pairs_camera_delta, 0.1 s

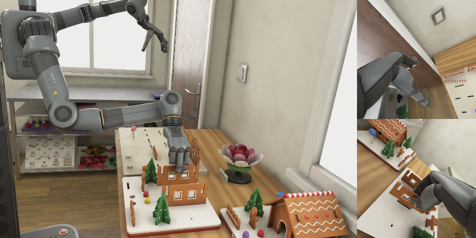R 3 160 912, -7 96 26, 27 26 -93, 2, tips 17 36 123, 24 54 124, 6 54 124, -14 43 56. L -121 -351 1421, -8 95 29, -88 7 -47, 96, tips 17 13 122, 29 -106 123, 6 -107 125, -18 -107 121. Base. Camera 513, 8 -95 -29

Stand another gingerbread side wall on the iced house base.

R: position x=+0 y=+0 z=+0 rotation rx=+0.0 ry=+0.2 rz=+0.1 grip=-1 thumb thumb_x=+1 thumb_y=+10 thumb_z=-3 index index_x=-1 index_y=-6 index_z=-2 middle middle_x=+0 middle_y=-3 middle_z=-2 ring ring_x=+0 ring_y=+0 ring_z=+0 | L: position x=+0 y=+0 z=+0 | base forward=+0 left=+0 turn_left=+0.0
